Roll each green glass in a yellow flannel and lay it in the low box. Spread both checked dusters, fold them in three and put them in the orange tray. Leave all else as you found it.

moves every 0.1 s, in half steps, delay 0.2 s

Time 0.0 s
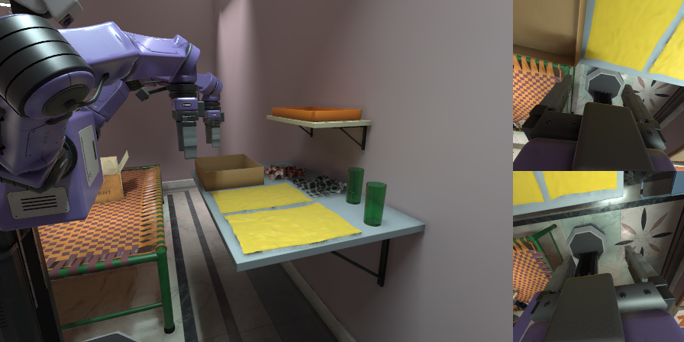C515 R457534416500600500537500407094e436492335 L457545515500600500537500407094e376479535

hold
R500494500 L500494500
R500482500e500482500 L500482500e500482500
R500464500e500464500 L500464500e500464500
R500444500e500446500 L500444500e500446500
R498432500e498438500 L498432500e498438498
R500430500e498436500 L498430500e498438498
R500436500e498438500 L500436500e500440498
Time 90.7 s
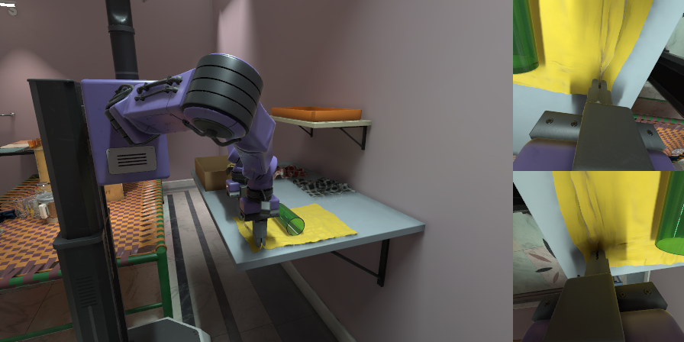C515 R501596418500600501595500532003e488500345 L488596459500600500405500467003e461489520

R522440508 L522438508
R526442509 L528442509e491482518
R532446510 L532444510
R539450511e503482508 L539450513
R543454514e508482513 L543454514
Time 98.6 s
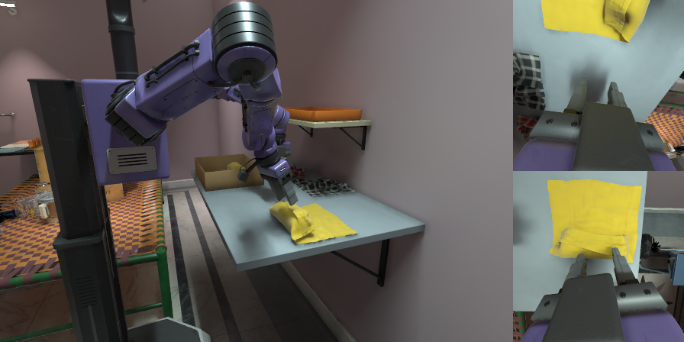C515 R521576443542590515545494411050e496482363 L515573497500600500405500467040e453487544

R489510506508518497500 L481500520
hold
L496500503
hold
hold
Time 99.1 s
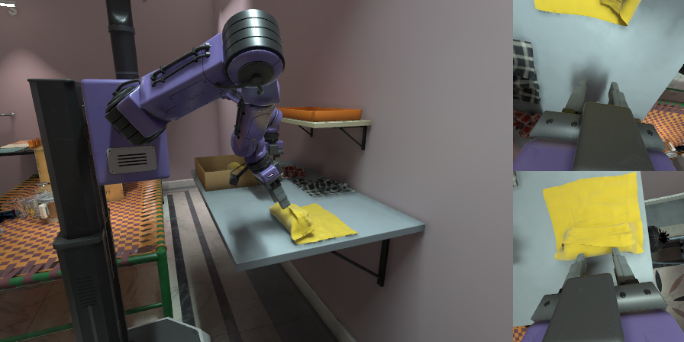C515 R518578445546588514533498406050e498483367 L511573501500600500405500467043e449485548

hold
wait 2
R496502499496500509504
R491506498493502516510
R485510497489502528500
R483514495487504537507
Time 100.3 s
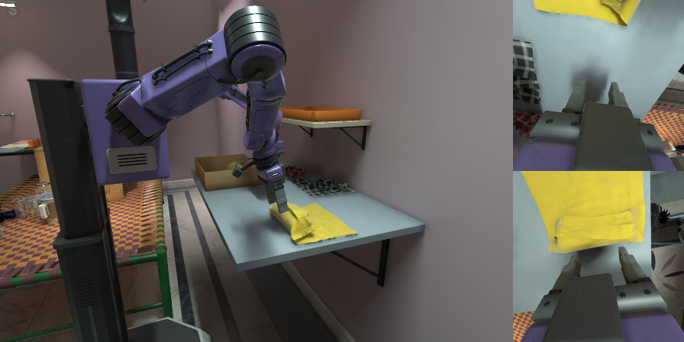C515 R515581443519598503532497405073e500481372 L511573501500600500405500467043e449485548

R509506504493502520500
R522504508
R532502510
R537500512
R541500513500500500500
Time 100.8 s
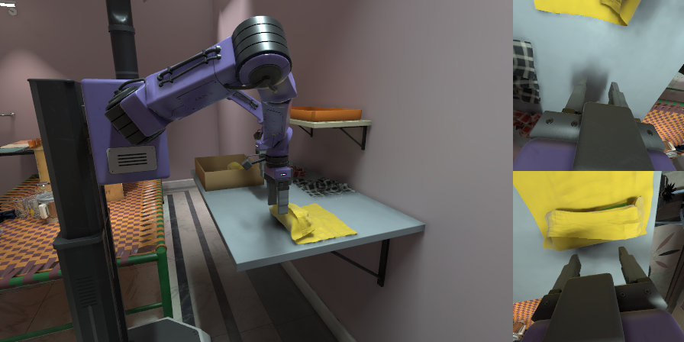C515 R516583444502600497531496405073e502483376 L511573501500600500405500467043e449485548

R541500513
R541500515
R541502515
R541502515e509516517
R543506514
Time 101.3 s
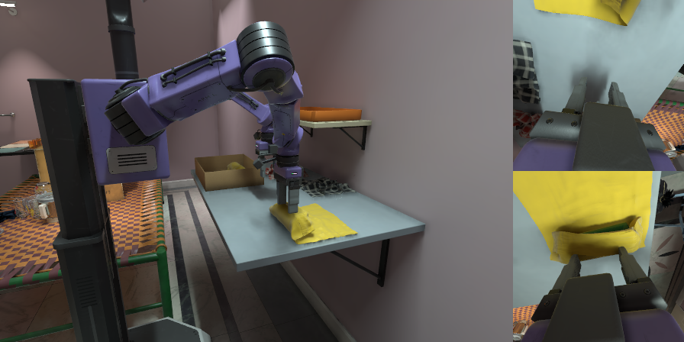C515 R524583447501600497531496405073e504484380 L511573501500600500405500467043e449485548

R543510514
R543514514
R543518514
R546520516
R546518516500500498497
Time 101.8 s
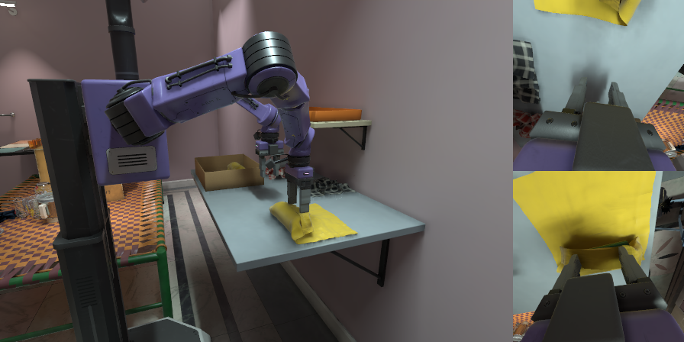C515 R533584450501600497531496405073e506488384 L511573501500600500405500467043e449485548

R537502512503500493500
R524484508506498487495e498496490
R511458504508498478500
R500444500511498472493
R476448492512498465500
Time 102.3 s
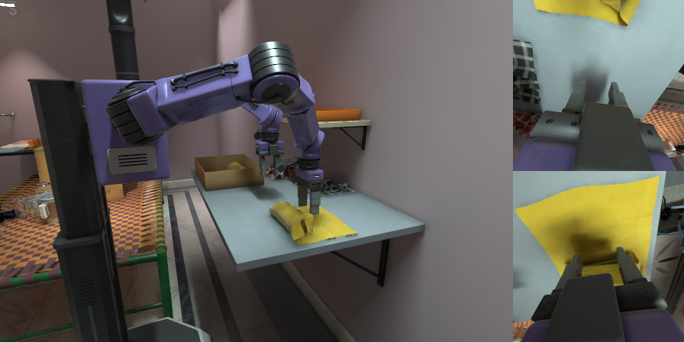C515 R540586452505600498531497405066e506489386 L511573501500600500405500467043e449485548

R450462483512498463493e469456443
R422476476513498463500e464458439
R409486472513498463500e467470445
R414502473512498467500e478484457
R425520477509500472500e493502475
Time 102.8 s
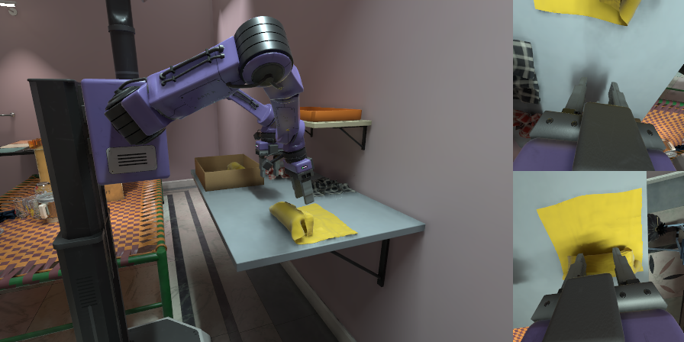C515 R533577449529595506531497405052e500480375 L511573501500600500405500467043e450485548

R446532486509500480500e503514495
R464536490506500487500e509520504
R481526497
R489514498501500496500
hold
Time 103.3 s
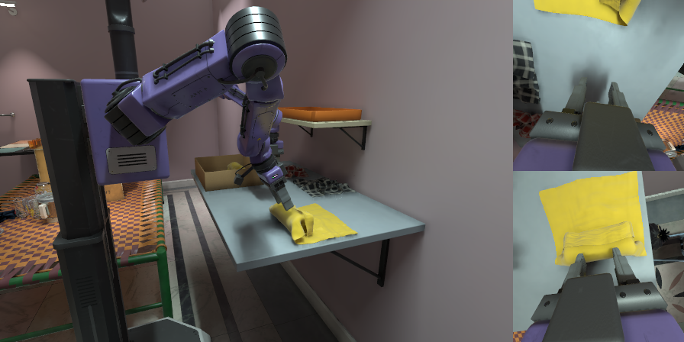C515 R520581446544589512531498405052e500482372 L511573501500600500405500467043e449485548

hold
hold
hold
R500508500
R498516498
R498522498
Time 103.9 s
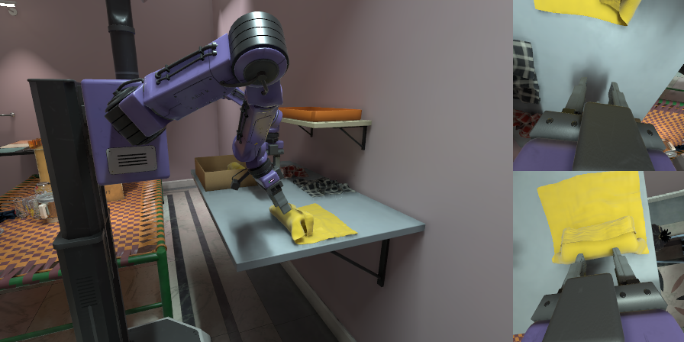C515 R519583445546588513531498405052e500482373 L511573501500600500405500467043e449485548

R500520500
R511512504
R522502508
R528494511
R530490511500500500497
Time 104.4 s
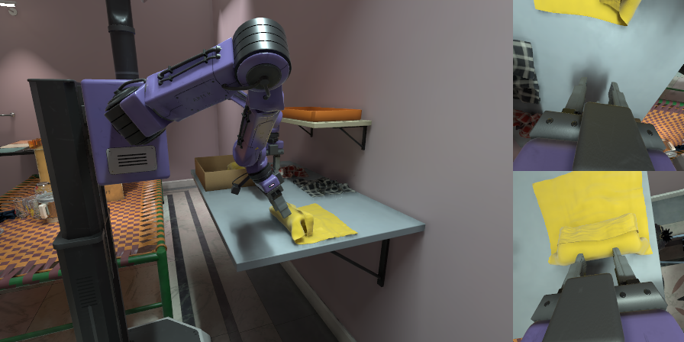C515 R520586446546588513531498405052e502484374 L511573501500600500405500467043e449485548

R532490510
R534490510
R535490512
R535490512
R533490512
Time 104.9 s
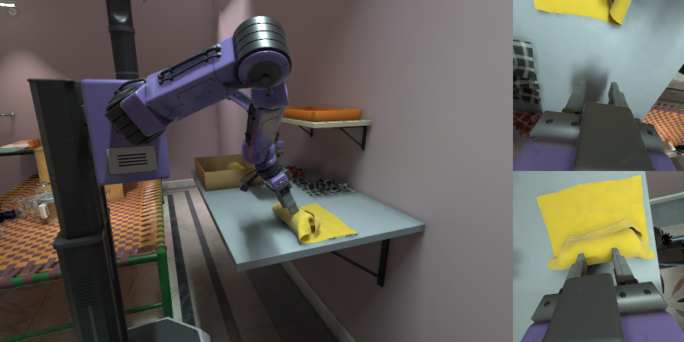C515 R526584448546588513531497405049e502483375 L511573501500600500405500467043e449485548

R532492510
R532494510
R532494510e503504506
R532494510e505508503
R533496512e505506507
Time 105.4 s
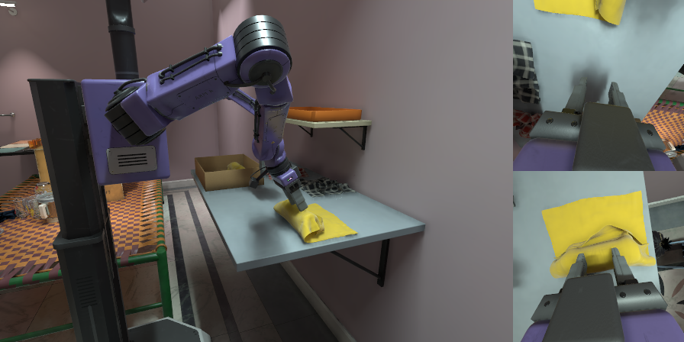C515 R533582450546588513531498405049e502482377 L511573501500600500405500467043e449485548

R535498512
R532502510
R532504510
R530504509
R522504508
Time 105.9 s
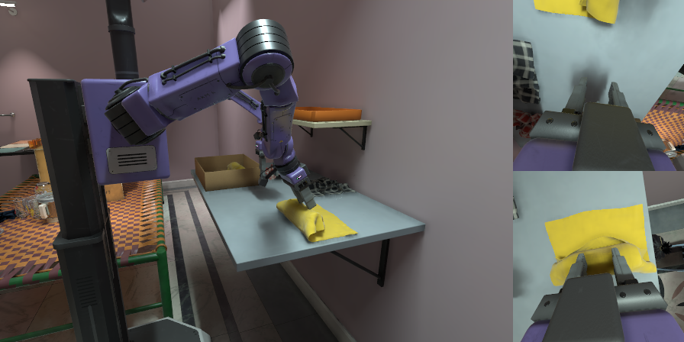C515 R541582452546588513531497405049e503483379 L511573501500600500405500467043e450485548

hold
R504490501
R496480499
R476474492
R452480484
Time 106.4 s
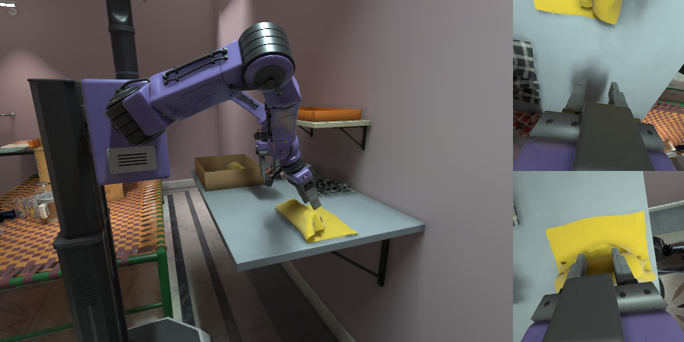C515 R543582453546588513531498405049e503483380 L511573501500600500405500467043e450485548

R435502479e492496477
R431526480e499508484
R448536485
R470534491
R489522498
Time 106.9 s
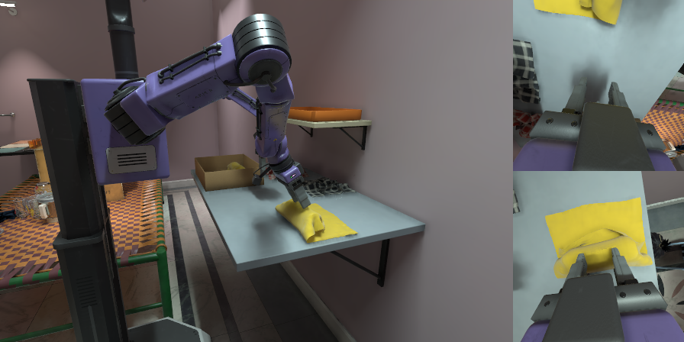C515 R533581450546588513531498405049e502482377 L511573501500600500405500467043e450485548

hold
hold
hold
hold
R500500500
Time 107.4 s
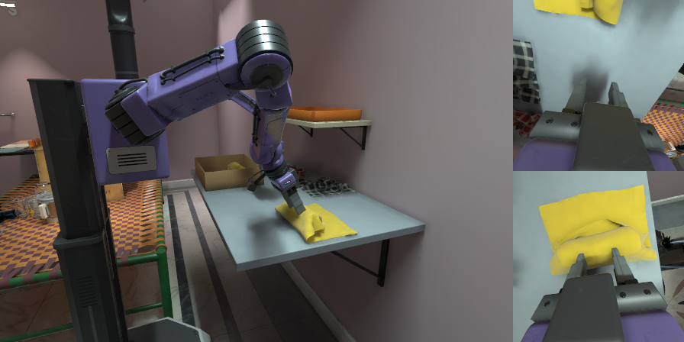C515 R531585450546588513531498405049e503484377 L511573501500600500405500467043e450485548

hold
R500502498
hold
R509500502
R520496507
R528492511
R533490512
R533488512
R532488510
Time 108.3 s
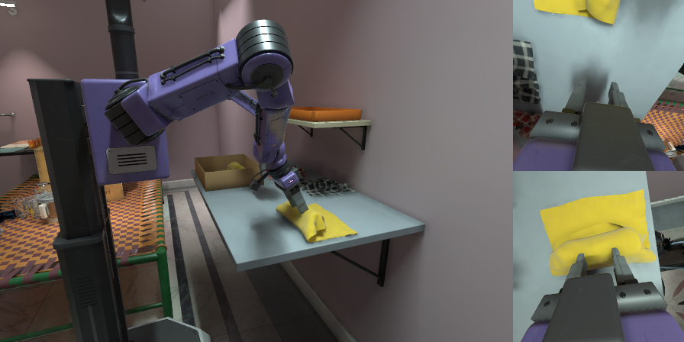C515 R534584451546588513531497405049e503483378 L511573501500600500405500467043e449485548

R530488511
R530490511
R530492511
R530494511
R530496511
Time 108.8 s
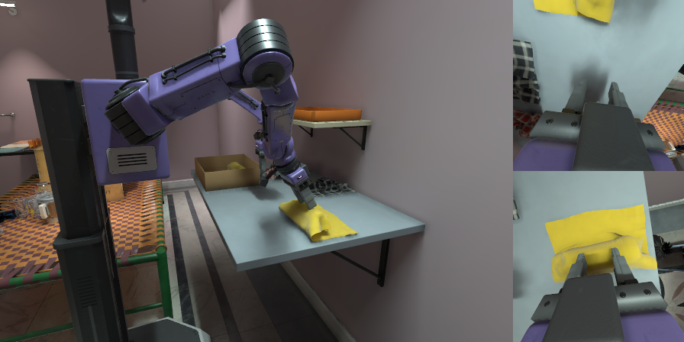C515 R541582453546588513531498405049e503483380 L511573501500600500405500467043e449485548

R531498513e506510509
R531500513
R531502513
R530502511
R530504511
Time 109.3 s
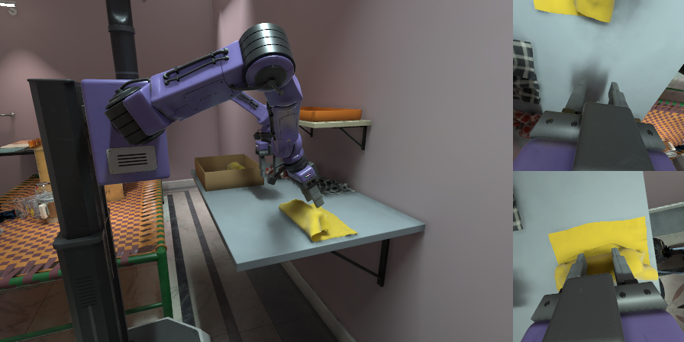C515 R547582456546588513531497405049e504484383 L511573501500600500405500467043e449485548

R530506511
R528508509
R520506507
R511502504
R502490502
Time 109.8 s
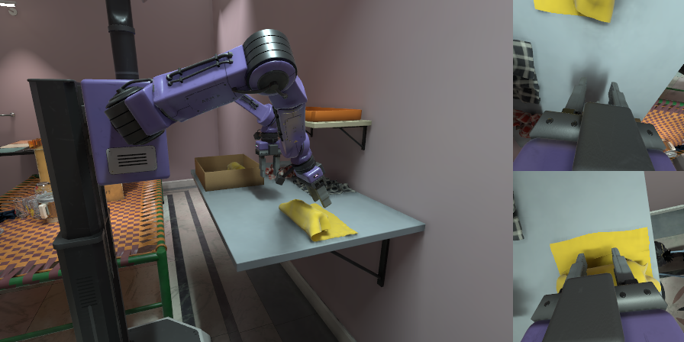C515 R553583458546588513531497405049e505486386 L511573501500600500405500467043e449485548

R496480499
R474472491
R448478483e486480470
R429500477e489486472
R424524475e496502476
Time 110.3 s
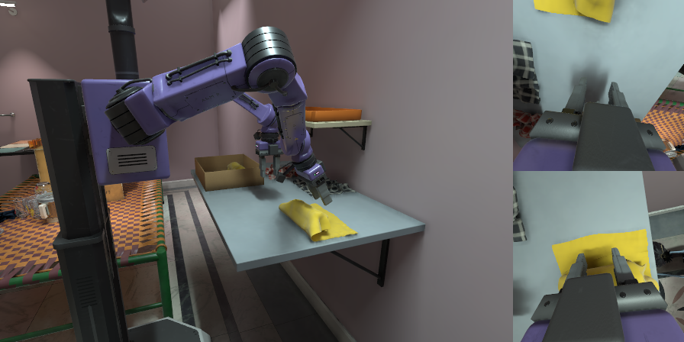C515 R550580457546588513531498405049e504483384 L511573501500600500405500467043e449485548

R444538482
R468534490
R489522496
R493522497
hold
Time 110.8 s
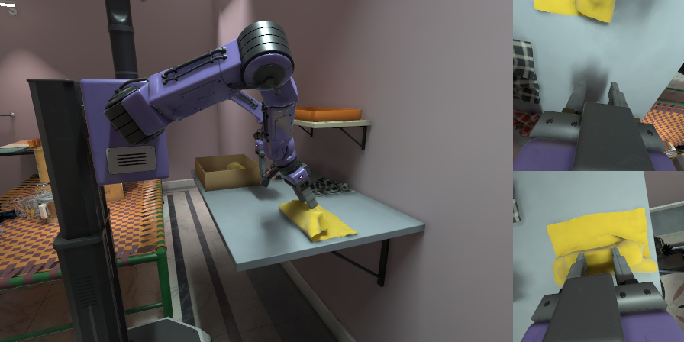C515 R540582454547587513531497405049e504483381 L511573501500600500405500467043e450485548

hold
hold
hold
R502512500
R502504500
R502502502
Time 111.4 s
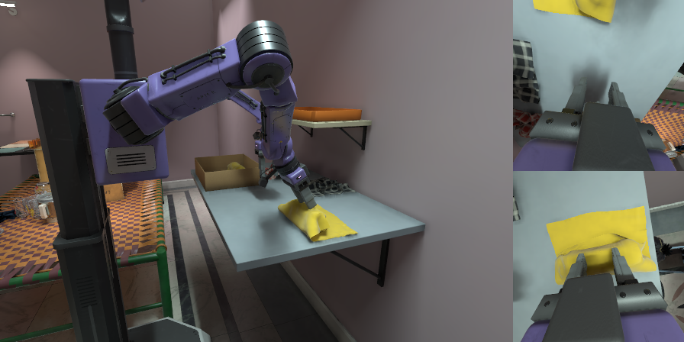C515 R540582453547587512531497405049e503483381 L511573501500600500405500467043e450485548

hold
hold
R500502500
hold
hold
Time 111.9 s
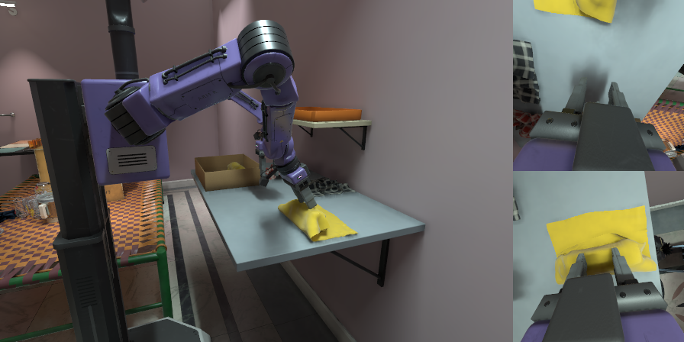C515 R540582454546588512531497405049e503483381 L511573501500600500405500467043e449485548

R508502501
R515500503
R519500505
R521498506
R522498508
R522498508
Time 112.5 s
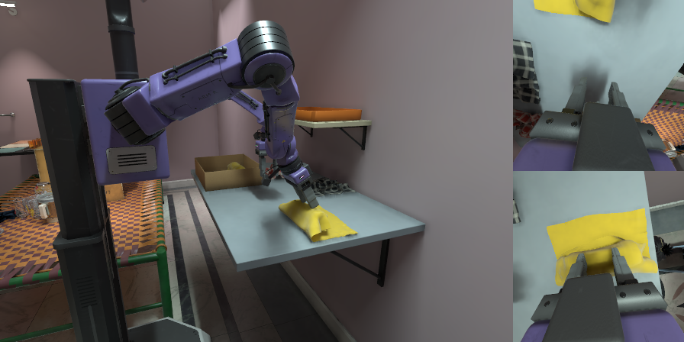C515 R542582454546588513531497405049e503483381 L511573501500600500405500467043e449485548

R520500509
R520500509
R520500509
R520502507
R515502505
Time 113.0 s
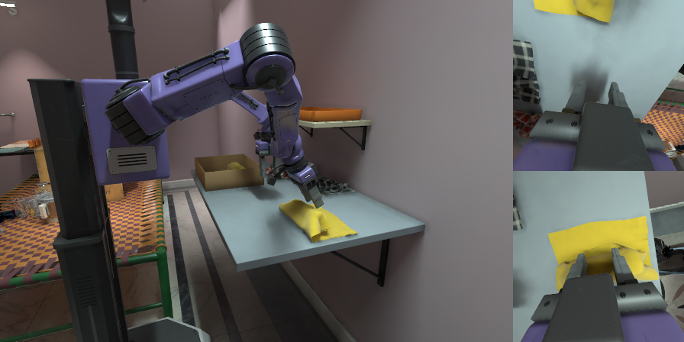C515 R546582456546588513531497405049e504484383 L511573501500600500405500467043e449485548

hold
hold
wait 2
R498490498
R496482499
R489476496
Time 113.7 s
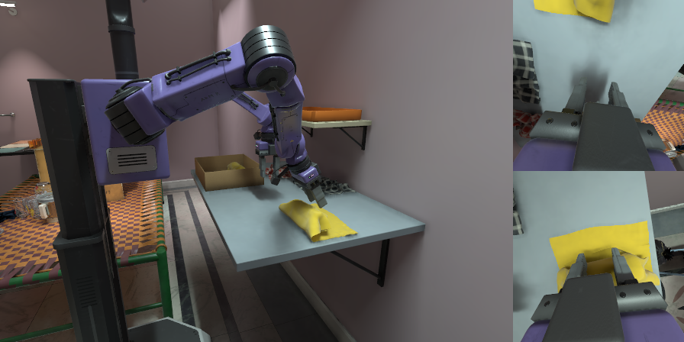C515 R549582456546588513531498405049e505484384 L511573501500600500405500467043e449485548

R478476492e490486481
R452484482e489488472
R428494475e488490466
R420514472
R426534473
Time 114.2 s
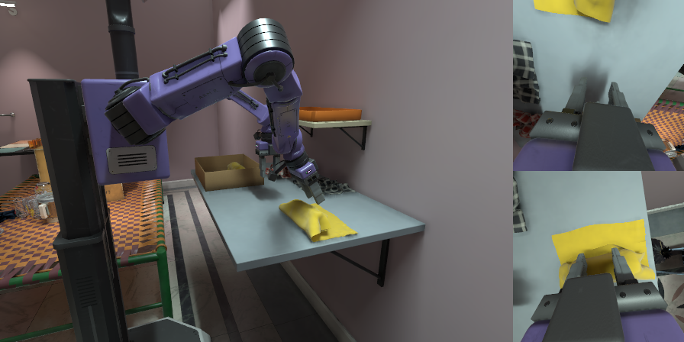C515 R545579455546588513531498405049e503482382 L511573501500600500405500467043e449485548

R450544481
R474542491
R496530499
R507516503
R515504505
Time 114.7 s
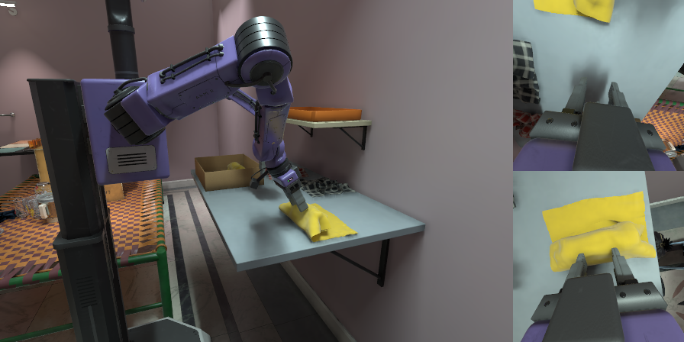C515 R532585451546588513531498405049e503483379 L511573501500600500405500467043e450485548

R522496508
R528494511
R530494511
R533494512
R530494511
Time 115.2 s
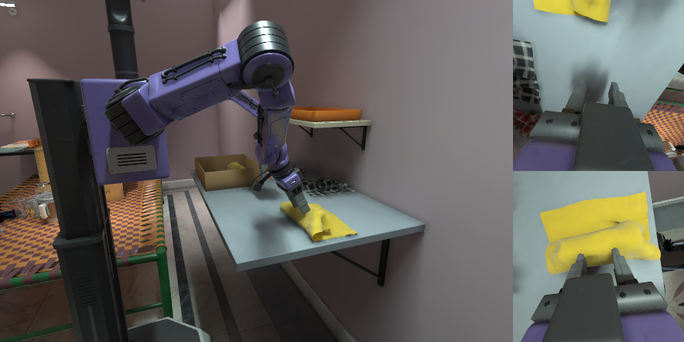C515 R536585452546588513531498405049e503483381 L511573501500600500405500467043e450485548

R530492511
R530492511e503506506
R533492512
R532494510
R530494511
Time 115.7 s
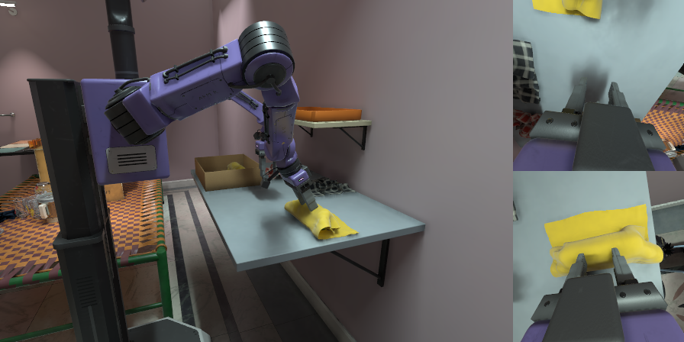C515 R542584454546588513531498405049e504484382 L511573501500600500405500467043e449485548

R530496511
R528498511
R530500511
R530502511
R530506511
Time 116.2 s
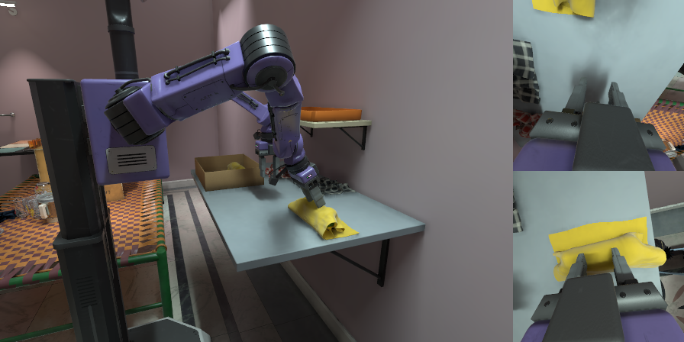C515 R548582456546588513531498405049e504484384 L511573501500600500405500467043e449485548

R522506508
hold
hold
hold
hold
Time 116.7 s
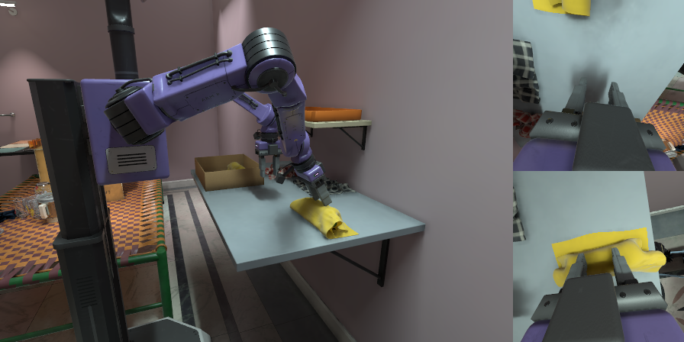C515 R553582458546588512531497405049e505485387 L511573501500600500405500467043e449485548

hold
hold
hold
hold
hold
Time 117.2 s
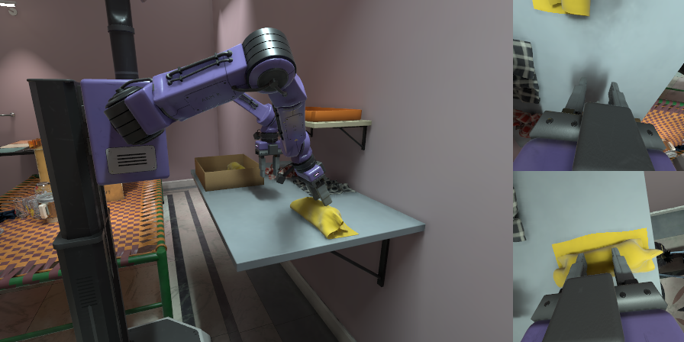C515 R553582458546588512531497405049e505485387 L511573501500600500405500467043e449485548

R507506503500496502500
R516506507500494502500
R522506510
R525508512
R524508510
R522508510
R515498505
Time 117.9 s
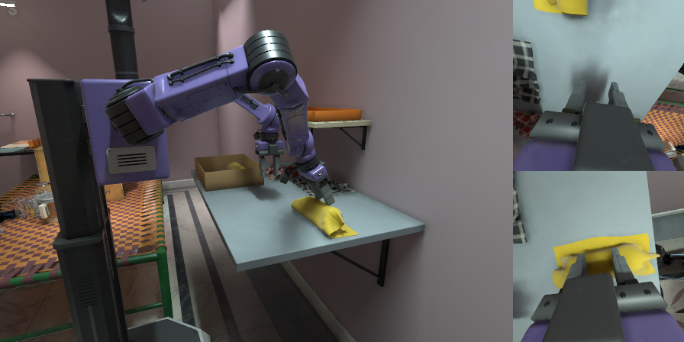C515 R556582460545588513534497406049e506486389 L511573501500600500405500467043e449485548

R507488503e499500494
R500474500e495492487
R491466498e493486483
R474470491e490480477
R456482484e489480474
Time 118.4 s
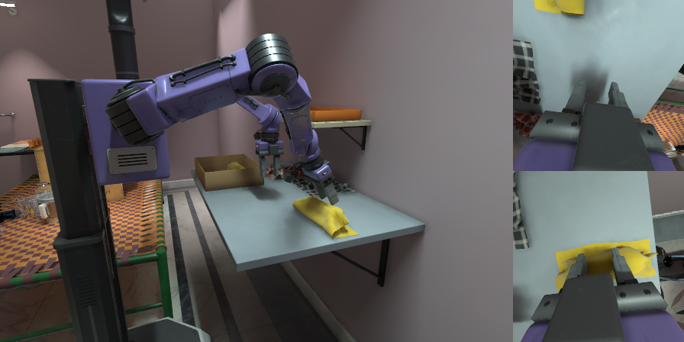C515 R559581461545588514534497406049e506486388 L511573501500600500405500467043e449485548

R437504477e489484472
R432520474e492490477
R450538481e500506488
R474544491
R493538497
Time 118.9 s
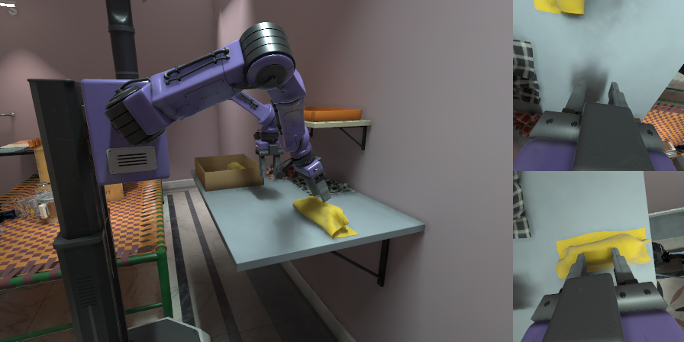C515 R549579457545588514534498406049e504483383 L511573501500600500405500467043e449485548

hold
hold
hold
hold
hold
